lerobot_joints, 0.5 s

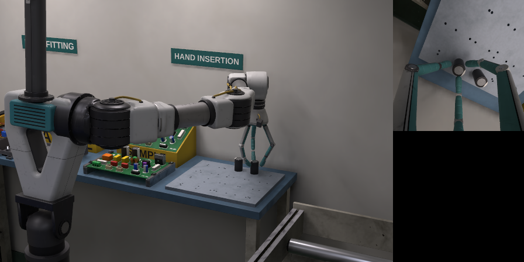R joints 92 33 -87 60 86 -90 -63, 753 -320 854, 0 0 -100, 0 100 0, 36, tips 0 -25 200, 21 12 199, -21 13 199. Torso joints 283. Base. Camera -1133 -1052 1604, 85 43 -30, 46 -89 0
{"j1.pos": 91.8, "j2.pos": 33.2, "j3.pos": -86.6, "j4.pos": 59.8, "j5.pos": 86.3, "j6.pos": -89.8, "j7.pos": -63.5, "grip.pos": 21, "thumb_x.pos": 0.0, "thumb_y.pos": -24.8, "thumb_z.pos": 199.7, "index_x.pos": 21.1, "index_y.pos": 12.1, "index_z.pos": 199.3, "middle_x.pos": -21.3, "middle_y.pos": 12.7, "middle_z.pos": 199.2, "t1.pos": 283.4, "forward.pos": 0.0, "left.pos": 0.0, "turn_left.pos": 0.0}

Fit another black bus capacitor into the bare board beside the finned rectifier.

{"j1.pos": 91.6, "j2.pos": 33.2, "j3.pos": -86.6, "j4.pos": 59.7, "j5.pos": 86.2, "j6.pos": -89.5, "j7.pos": -63.5, "grip.pos": 7, "thumb_x.pos": 0.0, "thumb_y.pos": -13.6, "thumb_z.pos": 198.4, "index_x.pos": 12.0, "index_y.pos": 6.5, "index_z.pos": 197.6, "middle_x.pos": -12.8, "middle_y.pos": 7.5, "middle_z.pos": 197.3, "t1.pos": 283.4, "forward.pos": 0.0, "left.pos": 0.0, "turn_left.pos": 0.0}
